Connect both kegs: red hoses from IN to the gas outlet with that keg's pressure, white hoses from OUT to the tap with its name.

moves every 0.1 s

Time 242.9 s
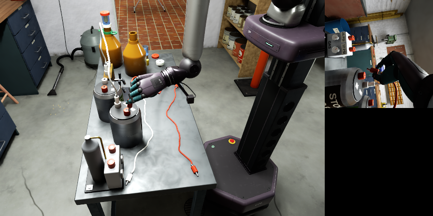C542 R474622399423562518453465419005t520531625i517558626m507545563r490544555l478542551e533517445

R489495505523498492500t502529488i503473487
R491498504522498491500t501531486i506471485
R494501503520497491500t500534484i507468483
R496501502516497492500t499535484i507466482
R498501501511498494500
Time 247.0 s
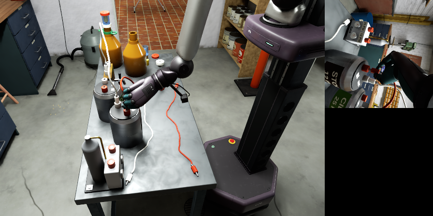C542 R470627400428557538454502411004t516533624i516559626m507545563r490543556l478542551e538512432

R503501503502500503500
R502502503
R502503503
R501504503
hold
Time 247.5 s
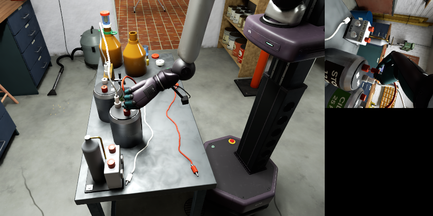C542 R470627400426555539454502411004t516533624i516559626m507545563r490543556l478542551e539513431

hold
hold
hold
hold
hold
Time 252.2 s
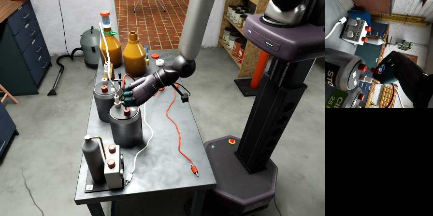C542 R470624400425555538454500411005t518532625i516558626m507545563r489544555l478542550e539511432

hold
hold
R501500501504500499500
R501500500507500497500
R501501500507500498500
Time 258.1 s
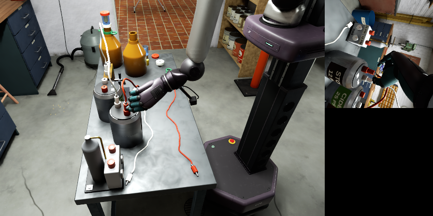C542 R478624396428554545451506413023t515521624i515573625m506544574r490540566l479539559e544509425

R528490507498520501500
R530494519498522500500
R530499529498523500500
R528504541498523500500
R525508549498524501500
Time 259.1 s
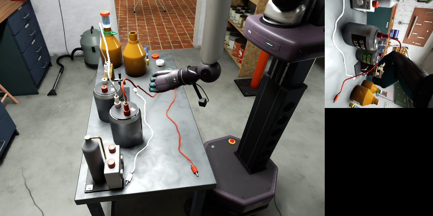C542 R498629430467556576409502459023t515521624i515573625m506544574r490540566l479539559e543511425

R505521565498521501500
R502522564498521501500
R500523564498521500500e481520527
R497524564498521500500e481522530
R496526564498521500500e481524532
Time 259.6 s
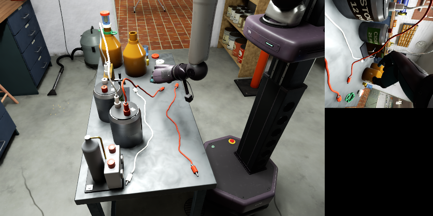C542 R499639457491559581401500489023t515521624i515573625m506544574r490540566l479539559e535519435

R495527562498522500500e482527532
R495528559498523501500
R495528553498523501500
R496527546498522501500
R498523535498518500500
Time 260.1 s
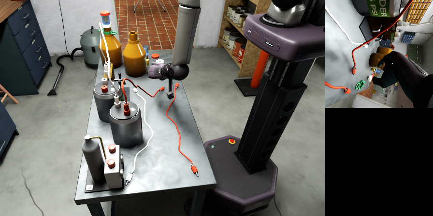C542 R497651481517561578402500521023t515521624i515573625m506544574r490540566l479539559e528530447

R500518525499515500500
R502511514499509500500
hold
hold
R501500500
hold
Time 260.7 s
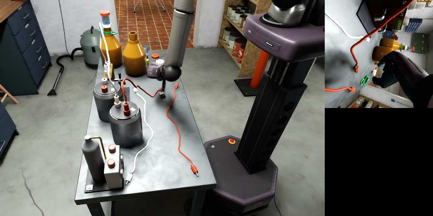C542 R498656487527562574406500534023t515521624i515573625m506544574r490540566l479539559e527535452

hold
hold
hold
hold
R500499499
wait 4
R502511503496504502500
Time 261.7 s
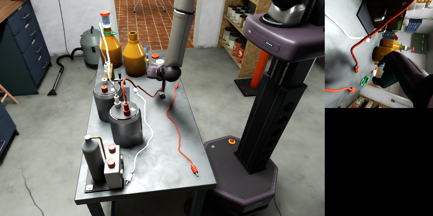C542 R498656487527562574406500534023t515521624i515573625m506544574r490540566l479539559e527535452

R503522506492508504500
R504534508489512506500
R504537509488513506500
R505537509489511505500
R505533509492508504500t500505500i500495500
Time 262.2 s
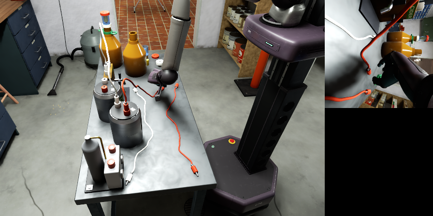C542 R499670489533574559413500549023t515521624i515573625m506544574r490540566l479539559e525543458

R505528507t500511500i500489500
R504523506t500502500i500497500
R503515504t501509499i501491498m500500499r500500499l500500499
Rt500502500i500496500m500500501r501500500l500499500
hold
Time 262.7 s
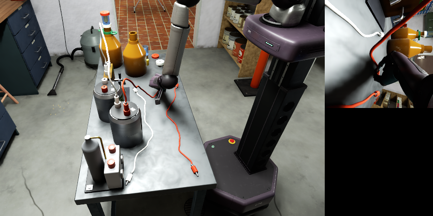C542 R500678491533576556414500551008t515530624i516562625m506544574r490540566l478539559e525550460

Rt500502501i500498501m500500501r500500501
Ri501495500
Rt500504500i501495500
Rt501510497i502489497m500500499r500500499l500501499
Rt502523491i503478490m500500497r500500497l501501498
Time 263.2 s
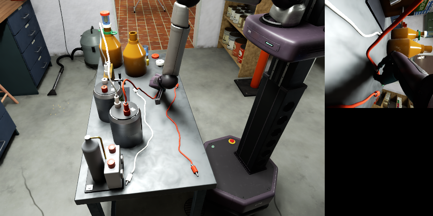C542 R500678491533576556414500551005t515531624i516559626m506544574r490540566l478539559e525551460

Rt504534484i506468482l501501497
Rm500500497r500500497
Rt504534484i507468483m500500497r500500497l500500498
Rm500500497r500500497l500500498
Rm500500497r500500497l500500498
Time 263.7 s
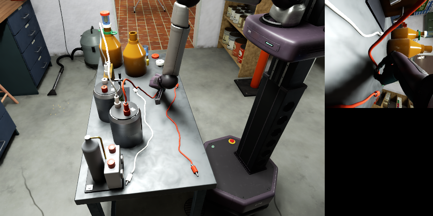C542 R500678491533576556414500551004t515533624i516559625m506544569r490540561l479540555e525551460

hold
Rm500500497r500501497l500501498
hold
R502492500499500502500m500500497r500501498l500501498
R503478498498500506500
R506460494497500511500m500500497r499501498l500501498
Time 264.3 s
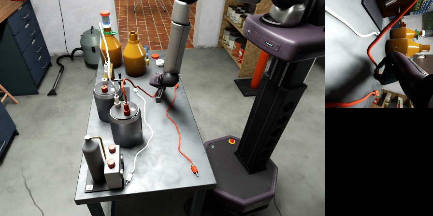C542 R500674491530578555414497551004t515533624i516559625m507544565r490541557l478541552e525548460

R510445488496500516500
R514436482495500518500e510437494
R516433476494499520500e513438494
R516434471493499521500e517440491
R516437467493499521500e518447488
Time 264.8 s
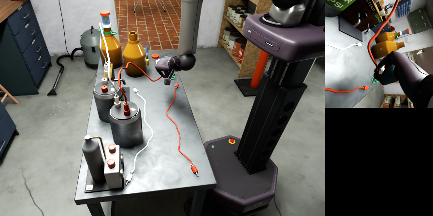C542 R505648481507587549417478551004t515533624i516559625m507544563r490542556l478542551e529523457

R515440462493499521500
R514442459493498522500
R511445455492498523500
R508449452492497523500
R505454448491497523500
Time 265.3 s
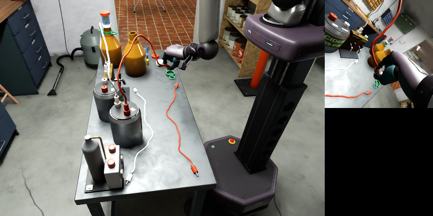C542 R509625463477589538425458552004t515533624i516559625m507544563r490542556l478542551e538505450

R502458446491496523500
R498463444491496523500
R494468442491495523500e508498474
R490475440490494522500
R485480438490494521500
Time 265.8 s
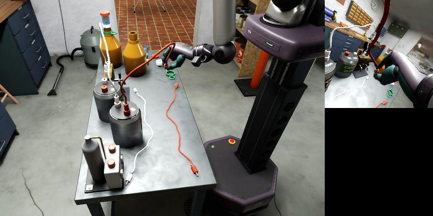C542 R505610438446581523438443554004t515533624i516559625m507544563r490542556l478542551e543501439

R480486437489493520500
R476492437489493519500
R473498438489492517500
R470504440489492515500
R467509442489492512500
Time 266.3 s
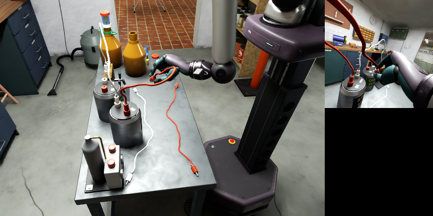C542 R494608410426567505447438558004t515533624i516559625m507544563r490542556l478542551e543510426

R464514444488492510500
R462518447488492507500
R460522449488492503500
R459526452487492499500
R458530454486492495500
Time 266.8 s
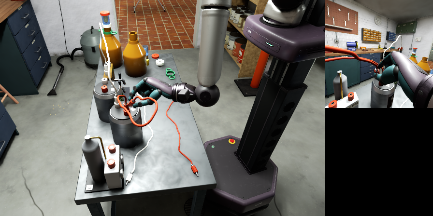C542 R477617387422561486445445563004t515533624i516559625m507544563r490542556l478542551e540523419

R459532459485493490500
R461532465485494486500
R467530472485496482500
R473527479486497480500
R479523486487499478500
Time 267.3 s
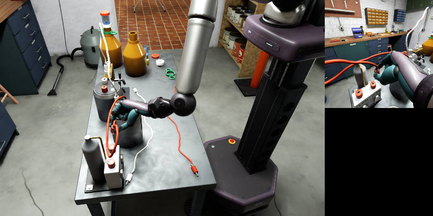C542 R463631372438572468432472568004t515533624i516559625m507544563r490542556l478542551e536534421

R485519491488500478500
R490514495490501479500
R494509497492501483500t504534484i507466482m500501500r500501500
R496505499494501488500
R499502501497500493500
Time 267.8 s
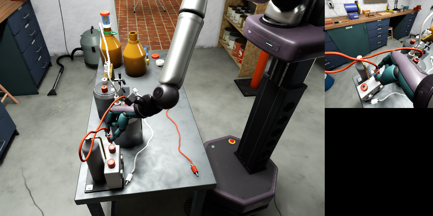C542 R460636369457580459429498571004t515533624i516559625m507545563r490543556l478542551e532536429

R500500501
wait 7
R501499502
hold
hold
R500499502
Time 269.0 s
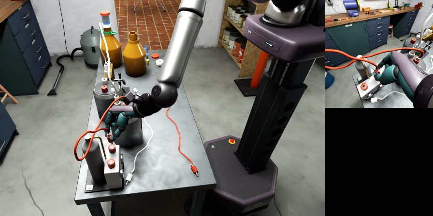C542 R460636369459581458429500570004t515533624i516559625m507545563r490543556l478542551e532536430

hold
hold
R501502503496500503500
R501504503492500506500
R502508503493500506500
R501510502
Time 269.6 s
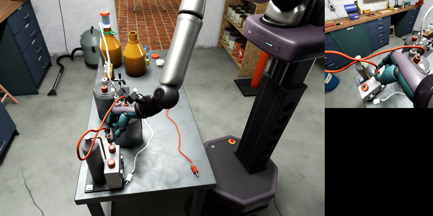C542 R460638370454576453429501570004t515533624i516559625m507545563r490543556l478542551e532537430

R501512501
R501512501
R501508501
hold
hold
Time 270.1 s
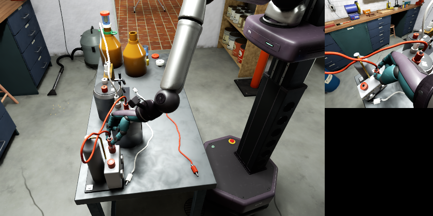C542 R460641370454575453429500570004t516533624i516559625m507545563r490543556l478542551e532540429

hold
hold
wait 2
R501502502499500500500
R501503502
R501505502
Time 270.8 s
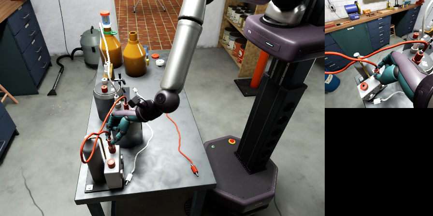C542 R459641370454575453429501570004t516533624i516559625m507545563r490543556l478542551e531540429

R501508501
R502510501501500501500
R502512500503500502500
R502510500504500503500
R503512499504500503500
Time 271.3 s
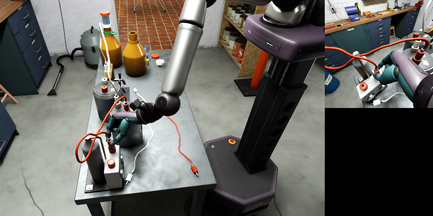C542 R459643370451574454429497571004t518533624i516559625m507545563r490543556l478542551e532542428

R503513499503500502500
R504514498503500502500
R504514498
R505515497502500500500
hold
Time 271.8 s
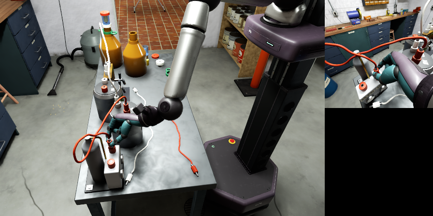C542 R460644369448574457430492571004t520534624i516559625m507545563r490543556l478542551e533544425

R505514497
R503511499499499497500
R501507501498499495500
R500503502496499494500
R500500502495500494500
